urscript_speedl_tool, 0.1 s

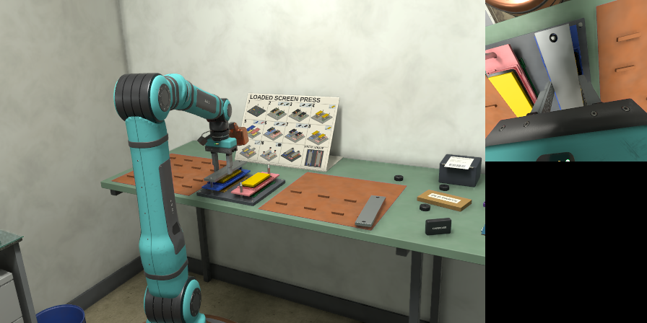R -114 611 1740, 0 100 0, -85 0 53, 48. Base. Camera 683, -2 32 95, 100 7 0

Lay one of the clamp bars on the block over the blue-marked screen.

speedl(in_tool([-0.007, -0.003, 0.015, 0.00, 0.00, 0.00]), a=5)
rq_move(165)
set_base([0.000, 0.000, 0.00])
